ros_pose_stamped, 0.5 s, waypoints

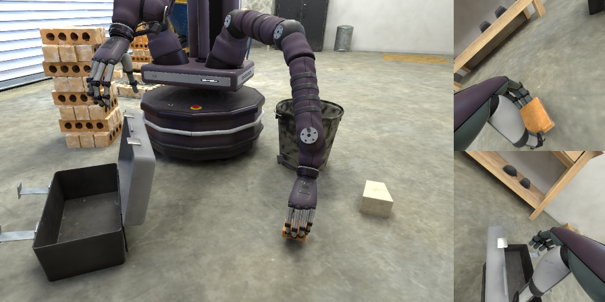R 674 49 427, 0 0 -100, 100 0 0, 114, tips 15 -24 137, 21 109 141, 4 109 141, -13 110 136, -28 111 118. L 603 543 56, 0 0 -100, -100 4 0, 61, tips 16 -5 140, 21 -81 140, 4 -81 140, -12 -80 136, -27 -78 121. Camera 1350 582 649, -85 -29 -43, -32 95 0
right_pose: {position: {x: 0.6744, y: 0.0492, z: 0.4271}, orientation: {x: -0.707, y: -0.707, z: 0.002, w: 0.000}}
right_gripper: {position: 0.1142}
right_thumb: {thumb_x: 0.0151, thumb_y: -0.0244, thumb_z: 0.1374}
right_index: {index_x: 0.0211, index_y: 0.1092, index_z: 0.1406}
right_middle: {middle_x: 0.0039, middle_y: 0.1095, middle_z: 0.1405}
right_ring: {ring_x: -0.0126, ring_y: 0.1100, ring_z: 0.1359}
right_little: {little_x: -0.0281, little_y: 0.1111, little_z: 0.1181}
left_pose: {position: {x: 0.6030, y: 0.5427, z: 0.0563}, orientation: {x: 0.691, y: -0.723, z: 0.001, w: 0.002}}
left_gripper: {position: 0.0611}
left_thumb: {thumb_x: 0.0157, thumb_y: -0.0048, thumb_z: 0.1400}
left_index: {index_x: 0.0210, index_y: -0.0812, index_z: 0.1405}
left_middle: {middle_x: 0.0038, middle_y: -0.0807, middle_z: 0.1402}
left_ring: {ring_x: -0.0122, ring_y: -0.0799, ring_z: 0.1357}
left_little: {little_x: -0.0273, little_y: -0.0782, little_z: 0.1209}

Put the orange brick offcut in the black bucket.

right_pose: {position: {x: 0.6743, y: 0.0491, z: 0.4275}, orientation: {x: -0.707, y: -0.707, z: 0.001, w: 0.000}}
left_pose: {position: {x: 0.5528, y: 0.5525, z: 0.1412}, orientation: {x: 0.759, y: -0.650, z: -0.030, w: 0.031}}
left_gripper: {position: 0.0462}
left_thumb: {thumb_x: 0.0147, thumb_y: -0.0338, thumb_z: 0.1360}
left_index: {index_x: 0.0206, index_y: -0.0636, index_z: 0.1374}
left_middle: {middle_x: 0.0040, middle_y: -0.0713, middle_z: 0.1381}
left_ring: {ring_x: -0.0118, ring_y: -0.0750, ring_z: 0.1348}
left_little: {little_x: -0.0274, little_y: -0.0781, little_z: 0.1209}
